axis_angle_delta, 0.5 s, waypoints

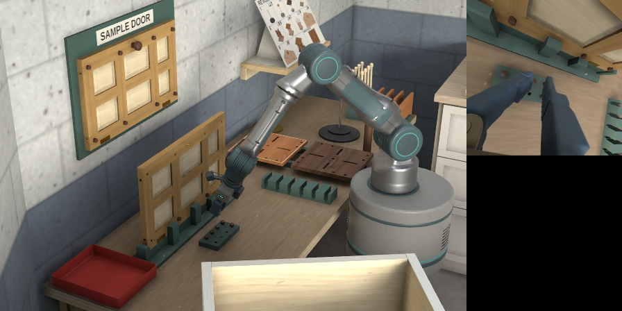R 523 327 106, 45 -23 -86, -5 -97 23, 21. Base. Camera -473 2214 1310, 40 -81 -43, -90 -45 0

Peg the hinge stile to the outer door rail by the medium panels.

position: -2.7 -3.6 -2.8; rotation: -0.01 0.97 -0.23 26.9
base: 0.0 0.0 0.0
